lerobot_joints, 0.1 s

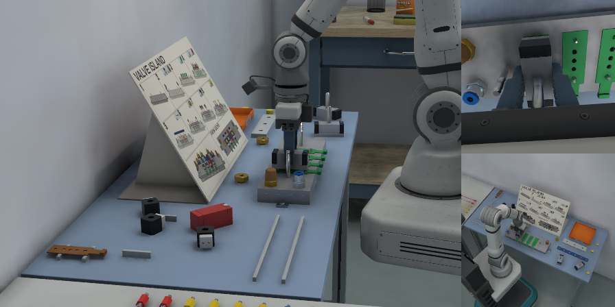R joints -15 2 142 0 36 3, 348 79 65, 0 0 -100, 22 -98 0, 29. Torso joints 399. Camera -178 1516 566, 40 -86 -31, -91 -41 -2
{"j1.pos": -15.5, "j2.pos": 2.2, "j3.pos": 142.4, "j4.pos": -0.2, "j5.pos": 35.5, "j6.pos": 3.2, "grip.pos": 27, "t1.pos": 399.3}

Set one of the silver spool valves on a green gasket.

{"j1.pos": -15.6, "j2.pos": 2.7, "j3.pos": 142.7, "j4.pos": -0.3, "j5.pos": 34.6, "j6.pos": 3.3, "grip.pos": 0, "t1.pos": 399.3}
